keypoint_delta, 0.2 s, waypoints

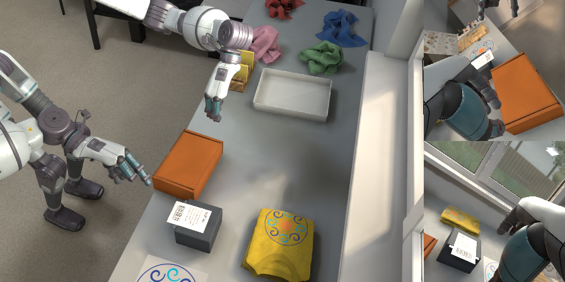R -224 900 643, 42 88 -21, 79 -47 -39, 74, tips 21 -7 153, 22 120 154, 8 55 93. L 15 908 927, 0 100 0, 33 0 94, 20, tips 21 -38 153, 30 -78 155, 6 -78 154. Base. Camera 1830, 0 75 66, 100 0 0

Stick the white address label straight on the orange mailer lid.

R497511502536488487506488504t500511500i500488500m500500500 L500500500499500495502500504t500499500i500500499m500500500 B500500500
